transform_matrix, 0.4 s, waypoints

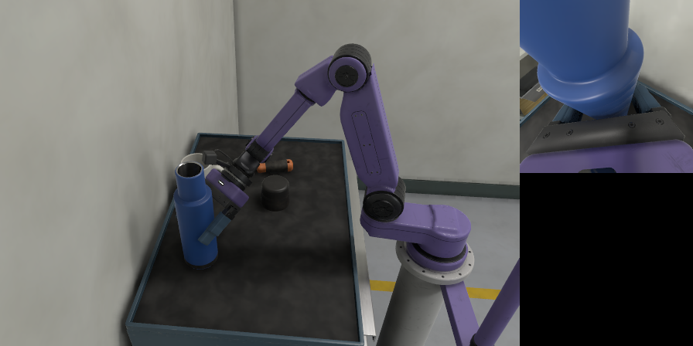R 528 55 103, 59 60 -55, 71 -70 0, 78. Camera 324 672 759, 8 -77 -63, -100 -10 -1
matrix: 0.384 0.713 0.587 0.528 0.388 -0.701 0.598 0.055 0.838 -0.001 -0.546 0.103; gripper: 0.078

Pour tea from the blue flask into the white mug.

matrix: 0.383 0.712 0.588 0.527 0.388 -0.702 0.597 0.053 0.838 -0.001 -0.546 0.115; gripper: 0.068
